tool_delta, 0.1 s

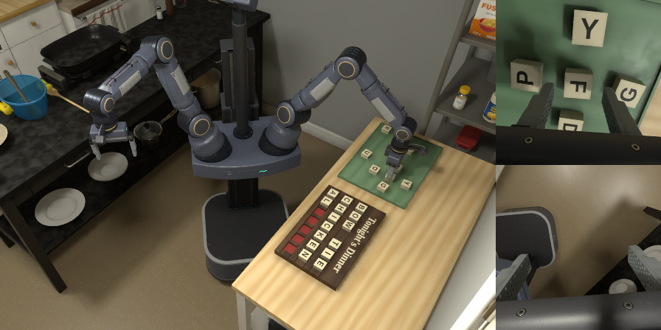R -464 1039 1062, 0 100 0, -99 0 -12, 110. L 551 1281 1192, 0 100 0, -53 0 -85, 54. Base. Camera 1338, -1 72 69, 100 2 0

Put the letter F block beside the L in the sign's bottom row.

R500500500 L499500516 B500500500
